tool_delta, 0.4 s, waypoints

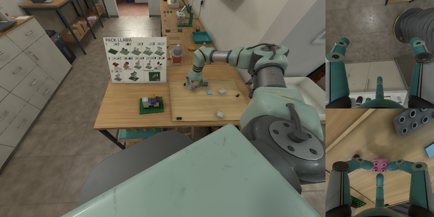R 210 565 563, 0 100 0, 49 0 -87, 29, tips 0 -25 133, 20 15 132, -15 9 129. L -520 273 -36, 0 100 0, 89 0 45, 142, tips 0 82 147, 71 -41 147, -71 -41 147. Base. Head -27 56. Camera 1439, 0 83 56, 100 0 0

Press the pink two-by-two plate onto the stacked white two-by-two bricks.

R392493450500500532485t500505497i495493497m501500500 L500500500 B500500500
